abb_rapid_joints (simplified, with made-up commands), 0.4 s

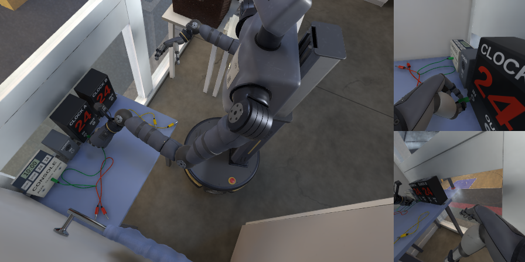R joints -16 19 23 106 79 -67 -1, 416 -269 91, 6 81 -58, 100 -7 0, 96, tips 15 -12 123, 21 106 124, 4 106 125, -13 107 122, -28 104 102. L joints 27 11 -30 74 -24 -68 120, 676 211 47, 60 -19 -77, -30 -96 0, 0, tips 16 -36 124, 16 -57 126, 6 -45 63, -11 -43 56, -22 -42 51. Torso joints 634. Base. Camera 232 559 1052, -2 -42 -91, -99 -14 9
T_ROB_R: MoveAbsJ [-15.7,18.9,22.9,106.3,78.8,-66.6,-0.6], v10, fine, tool0;
T_ROB_R: g_MoveTo 96.0;
T_ROB_R: Set_thumb [15.0,-12.0,123.1];
T_ROB_R: Set_index [21.1,105.6,124.2];
T_ROB_R: Set_middle [4.0,106.3,125.3];
T_ROB_R: Set_ring [-12.5,106.7,121.6];
T_ROB_R: Set_little [-28.1,104.4,102.2];
T_ROB_L: MoveAbsJ [26.7,10.5,-30.0,74.3,-24.5,-67.6,119.8], v10, fine, tool0;
T_ROB_L: g_MoveTo 0.5;
T_ROB_L: Set_thumb [16.4,-35.6,124.0];
T_ROB_L: Set_index [16.0,-57.2,125.8];
T_ROB_L: Set_middle [6.4,-44.9,62.8];
T_ROB_L: Set_ring [-10.5,-43.2,55.6];
T_ROB_L: Set_little [-21.9,-41.9,50.7];
Set_torso [633.9];
Set_base [0.0,0.0,0.0];

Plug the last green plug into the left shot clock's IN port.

T_ROB_R: MoveAbsJ [-15.7,18.9,22.8,106.2,78.8,-66.6,-0.6], v10, fine, tool0;
T_ROB_R: Set_thumb [14.9,-12.0,123.1];
T_ROB_L: MoveAbsJ [27.3,10.7,-30.7,73.5,-24.0,-67.5,120.3], v10, fine, tool0;
T_ROB_L: g_MoveTo 0.0;
T_ROB_L: Set_thumb [19.2,-55.8,116.5];
T_ROB_L: Set_index [20.0,-36.0,117.2];
T_ROB_L: Set_middle [6.4,-44.9,63.1];
T_ROB_L: Set_ring [-10.7,-43.5,55.4];
T_ROB_L: Set_little [-21.5,-41.8,50.7];
